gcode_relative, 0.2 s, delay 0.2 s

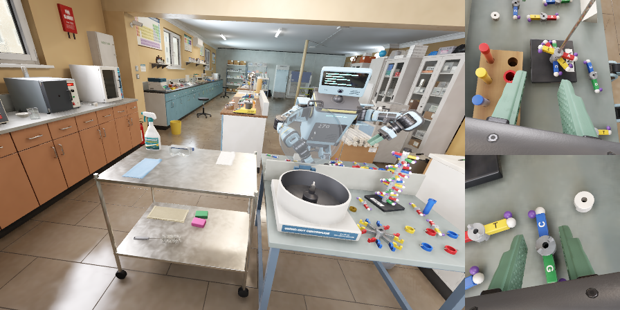R 613 -217 41, 0 68 -73, 100 -1 0, 36. L 572 91 251, -13 -66 -74, -98 18 1, 36. Base. Camera 1831 -689 618, -91 -7 -40, -11 99 6

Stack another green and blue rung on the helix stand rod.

T1 G91 G1 X1.0 Y0.3 Z-4.8
